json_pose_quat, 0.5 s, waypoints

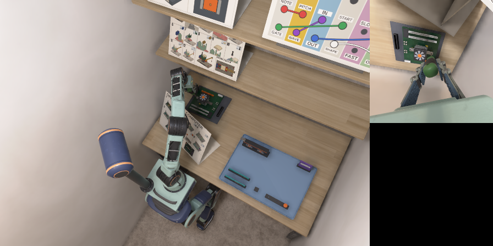R 569 184 203, 22 2 -97, -43 90 -8, 31. Base. Camera -117 -563 1800, 26 37 -89, 52 -83 -19
{"arm": {"position": [0.569, 0.184, 0.203], "rotation": [0.111, -0.226, 0.968, -0.014], "gripper": 0.031}, "base": [0.000, 0.000, 0.000]}

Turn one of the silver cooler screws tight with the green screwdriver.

{"arm": {"position": [0.571, 0.185, 0.201], "rotation": [0.112, -0.228, 0.967, -0.015], "gripper": 0.024}}
